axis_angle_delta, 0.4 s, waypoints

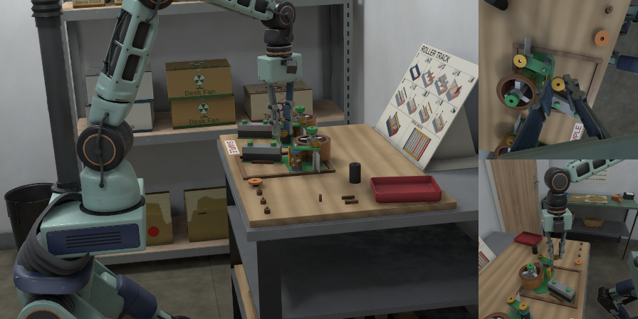R 457 156 134, 1 0 -100, -90 -43 -1, 23. Base. Camera 160 -1558 614, 10 95 -31, 99 -12 -5

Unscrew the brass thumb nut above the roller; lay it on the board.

position: -1.7 0.6 -1.2; rotation: 0.00 0.01 -1.00 51.0; gripper: 1.4
base: 0.0 0.0 0.0
